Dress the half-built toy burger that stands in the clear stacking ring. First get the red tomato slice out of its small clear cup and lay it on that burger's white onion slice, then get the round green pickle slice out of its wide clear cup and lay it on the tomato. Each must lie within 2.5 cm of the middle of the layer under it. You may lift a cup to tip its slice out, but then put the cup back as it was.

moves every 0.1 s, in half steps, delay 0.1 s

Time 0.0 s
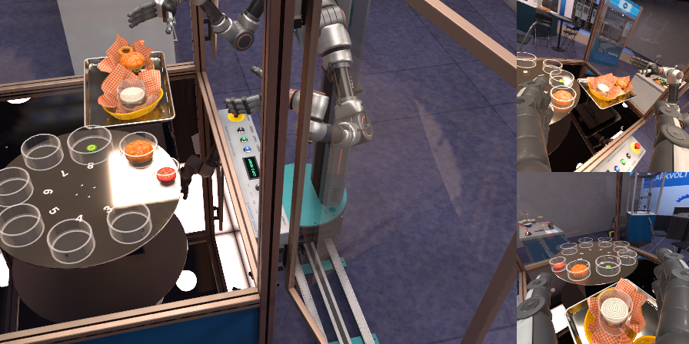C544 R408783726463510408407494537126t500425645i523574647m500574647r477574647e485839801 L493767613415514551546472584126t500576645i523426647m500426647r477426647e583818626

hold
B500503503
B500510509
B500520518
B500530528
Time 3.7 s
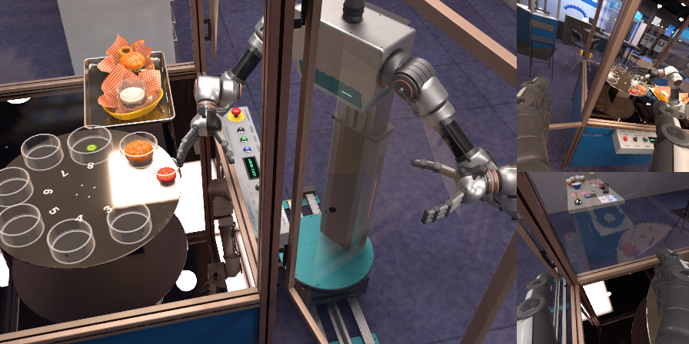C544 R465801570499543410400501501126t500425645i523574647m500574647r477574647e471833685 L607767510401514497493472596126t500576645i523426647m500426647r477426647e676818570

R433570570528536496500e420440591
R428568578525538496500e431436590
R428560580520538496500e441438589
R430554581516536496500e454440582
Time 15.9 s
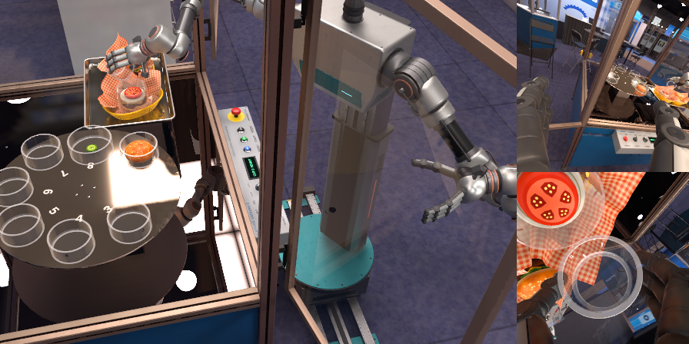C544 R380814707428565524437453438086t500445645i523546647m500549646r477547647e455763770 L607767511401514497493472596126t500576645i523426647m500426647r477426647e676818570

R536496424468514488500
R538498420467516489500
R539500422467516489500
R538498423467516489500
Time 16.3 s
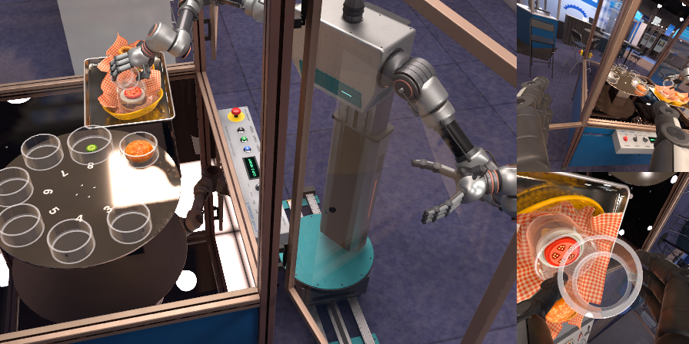C544 R388814690438578511426447460086t500445645i523546647m500549646r477547647e451768765 L607767510401514497493472596126t500576645i523426647m500426647r477426647e676818570

R538498423468516488500
R538498420468514488500
R538498420467514489500
R539500422467516489500e485518467
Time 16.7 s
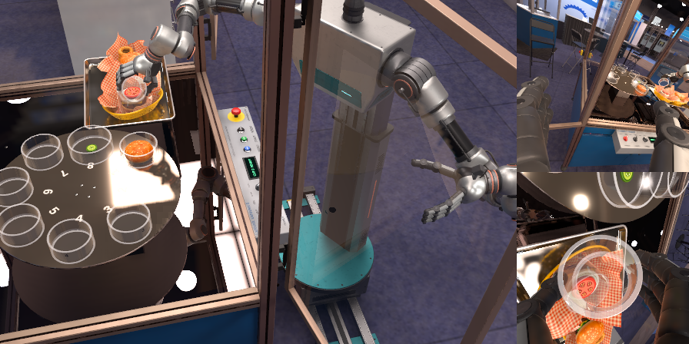C544 R397814673446584498417447482086t500445645i523546647m500549646r477547647e447775757 L607767510401514497493472596126t500576645i523426647m500426647r477426647e676818570

R539500422467516489500e485520465
R539500422467514489500
R539504422467514489500
R539506422467514489500
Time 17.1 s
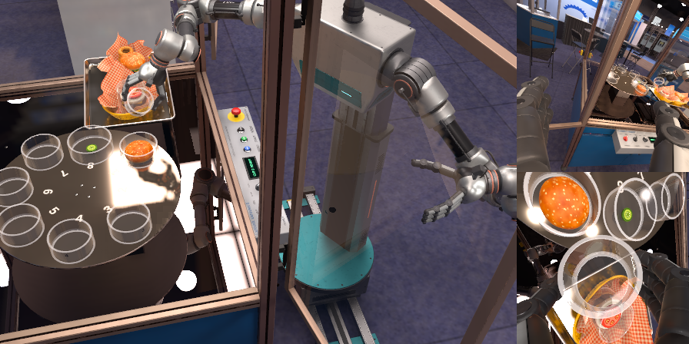C544 R405814655452586483412452506086t500445645i523546647m500549646r477547647e444780748 L607767510401514497493472596126t500576645i523426647m500426647r477426647e676818570

R539506422467514489500
R539506422467514489500
R539510422467516489500
R539512422467516489500
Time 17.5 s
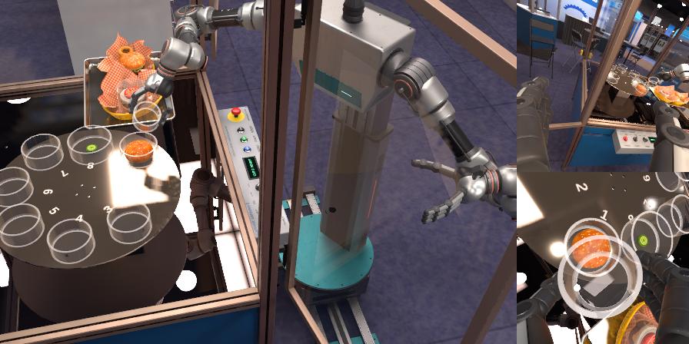C544 R414815637457584466410464526086t500445645i523546647m500549646r477547647e442789739 L607767510401514497493472596126t500576645i523426647m500426647r477426647e676818570

R539516422467514489500e506546456
R539520422467514489500e510550456
R540524423467514489500e517558456
R540528426469514489500e523562458
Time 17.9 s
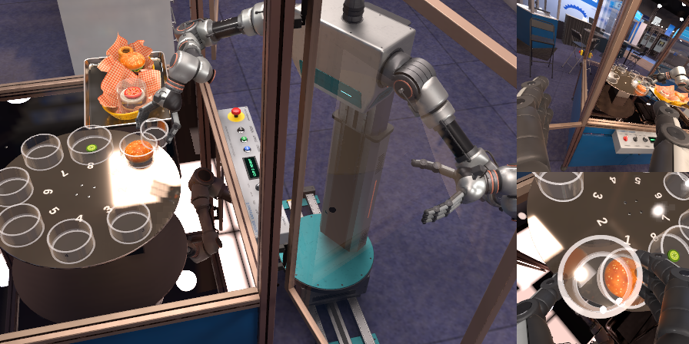C544 R422819620459577451412481544086t500445645i523546647m500549646r477547647e443800729 L607767510401514497493472596126t500576645i523426647m500426647r477426647e677818570

R535534435472512490500e527560462
R526546452478510494500e529554478
R517556468485506497500e528546489
R508562485e526538502
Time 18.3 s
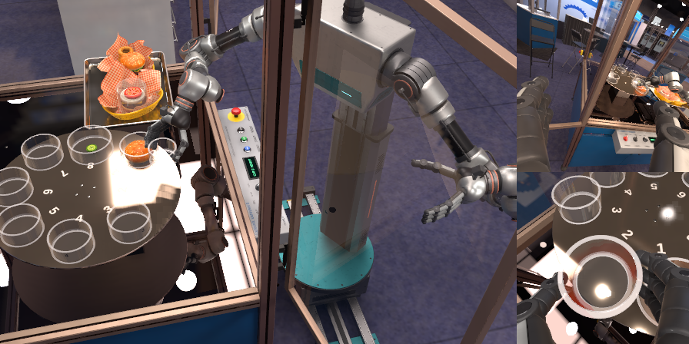C544 R430827605459569440416498554086t500445645i523546647m500549646r477547647e449812721 L607767510401514497493472596126t500576645i523426647m500426647r477426647e676818570

R503564496497502499500e522528511
R501554502
R501540502
R500524500
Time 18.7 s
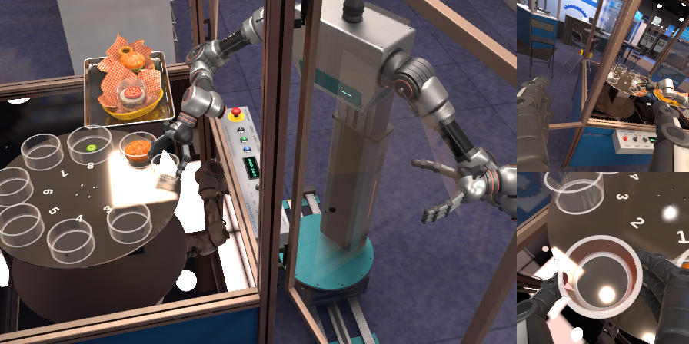C544 R431839603459568439417500556086t500445645i523546647m500549646r477547647e454819722 L607767510401514497493472596126t500576645i523426647m500426647r477426647e676818570

R500512500
hold
R501500502
hold
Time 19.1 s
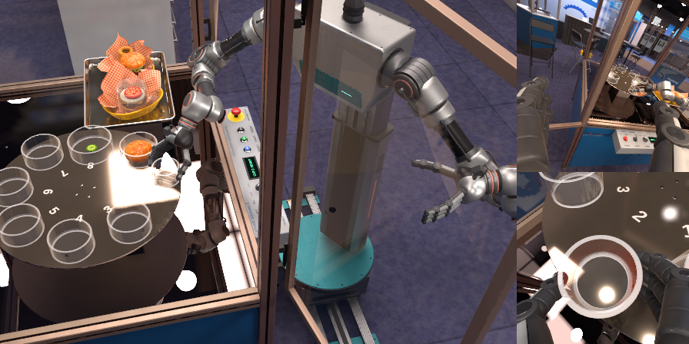C544 R431843603459567439417500556086t500445645i523546647m500549646r477547647e455820722 L607767510401514497493472596126t500576645i523426647m500426647r477426647e676818570

hold
R500500500t500508501i500497500m500495500r500497500
Rt500503500i500499500m500498500r500499500
Rt500499500i500501500m500501500r500501500
Rt500499500m500502500r500501500
